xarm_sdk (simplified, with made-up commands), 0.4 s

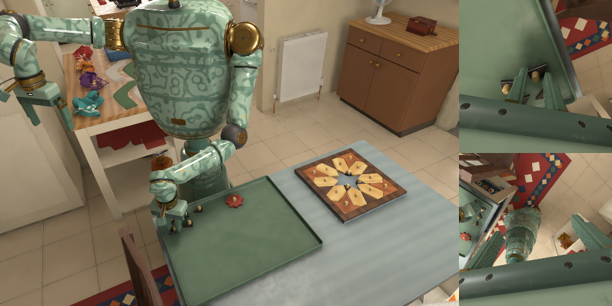R 424 -249 1201, 1 0 -100, 0 -100 0, 110. L 437 74 829, 0 0 -100, 0 -100 0, 26. Base. Camera 998 463 1670, -74 -23 -63, -26 96 -5
right.set_servo_cartesian([423.7, -249.2, 1200.6, 179.8, -0.4, 0.1])
right.set_gripper_position(850)
left.set_servo_cartesian([436.6, 74.3, 829.5, -179.9, 0.0, 0.1])
left.set_gripper_position(201)
base.move(0.0, 0.0, 0.0)

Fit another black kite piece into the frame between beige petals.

right.set_servo_cartesian([423.7, -249.2, 1200.5, 179.8, -0.4, 0.0])
left.set_servo_cartesian([436.3, 74.3, 829.4, -179.8, -0.2, -0.1])
left.set_gripper_position(0)
